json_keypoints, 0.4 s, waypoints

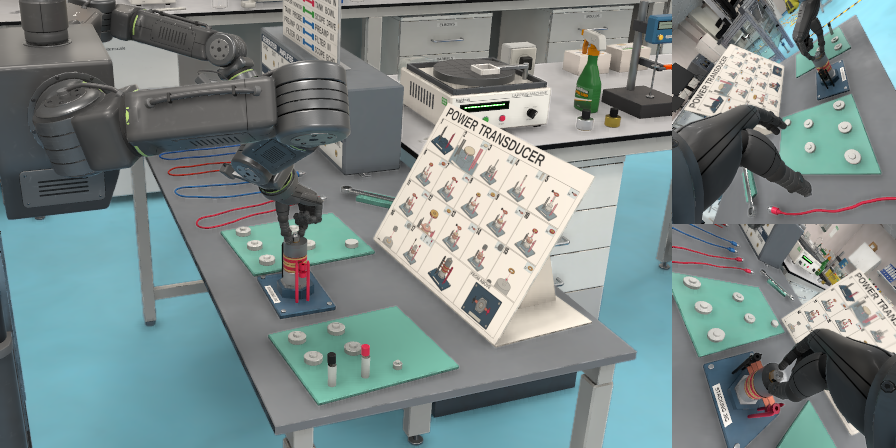R 423 -35 122, 2 1 -100, 85 53 3, 11, tips 12 22 105, 13 55 105, 5 37 63, -8 34 55, -18 33 50. L 443 259 183, 0 -1 -100, -54 84 -1, 76, tips 13 5 105, 20 -83 105, 5 -84 105, -8 -34 56, -17 -33 50. Base. Camera 9 -1325 753, 32 85 -41, 94 -35 2
{"right": {"points": [419.9, -36.1, 241.6, 409.4, -43.0, 121.2, 436.0, -26.6, 122.0], "thumb": [12.0, 22.0, 105.4], "index": [13.0, 55.2, 105.1], "middle": [5.2, 36.6, 62.7], "ring": [-8.4, 33.9, 55.2], "little": [-17.6, 33.3, 50.0]}, "left": {"points": [443.1, 259.3, 303.2, 417.2, 298.9, 183.0, 469.2, 218.4, 183.5], "thumb": [13.0, 5.0, 104.9], "index": [20.5, -83.2, 105.3], "middle": [5.4, -83.7, 105.2], "ring": [-7.9, -34.0, 55.6], "little": [-17.4, -32.7, 50.3]}, "base": [0.0, 0.0, 0.000]}

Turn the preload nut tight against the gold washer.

{"right": {"points": [419.9, -36.1, 241.7, 414.3, -40.0, 121.5, 431.3, -29.5, 122.0], "thumb": [13.0, 26.3, 104.4], "index": [13.1, 49.8, 105.2], "ring": [-8.4, 33.9, 54.4], "little": [-17.4, 33.3, 50.2]}, "left": {"points": [443.0, 259.2, 303.5, 417.2, 298.4, 183.3, 469.0, 218.3, 183.8], "thumb": [13.0, 5.1, 104.9], "index": [20.4, -83.4, 105.3], "middle": [5.4, -83.9, 105.1], "little": [-17.2, -32.7, 50.4]}}
